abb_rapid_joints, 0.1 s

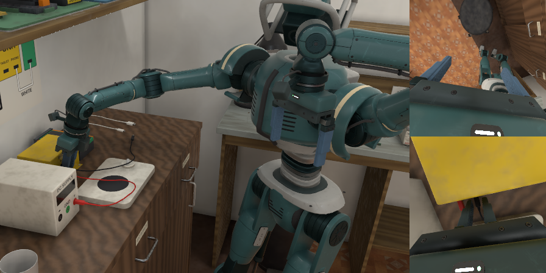R joints 67 47 -67 76 59 -88 73, 578 -373 53, 18 -19 -96, -74 -68 0, 21. L joints -4 128 34 117 -44 94 -138, 312 276 350, 0 0 -100, 0 -100 0, 110. Torso joints 476. Base. Camera 887 787 713, -52 -74 -43, -83 55 6
T_ROB_R: MoveAbsJ [67.4,46.9,-66.6,75.6,59.0,-87.6,72.8], vmax, fine, tool0;
T_ROB_R: g_MoveTo 20.7;
T_ROB_L: MoveAbsJ [-4.1,128.1,34.4,117.0,-43.6,93.6,-138.0], vmax, fine, tool0;
T_ROB_L: g_MoveTo 110.0;
Set_torso [476.4];
Set_base [0.0,0.0,0.0];

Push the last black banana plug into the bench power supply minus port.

T_ROB_R: MoveAbsJ [68.0,46.9,-66.5,76.3,58.9,-88.8,73.6], vmax, fine, tool0;
